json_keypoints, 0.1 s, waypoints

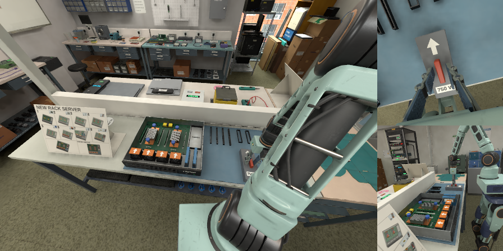R 315 -212 70, 0 0 -100, -16 -99 0, 33. Base. Head -1 47. Camera 0 134 698, 68 -1 -73, -2 -100 0
{"arm": {"points": [314.6, -211.5, 190.3, 319.0, -185.3, 70.3, 310.4, -237.7, 70.3]}, "base": [0.0, 0.0, 0.000], "head": [-0.018, 0.820]}

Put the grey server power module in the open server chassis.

{"arm": {"points": [315.2, -211.7, 191.1, 316.5, -201.7, 71.1, 313.4, -221.6, 71.1]}, "base": [0.4, 0.2, 0.000], "head": [-0.014, 0.825]}
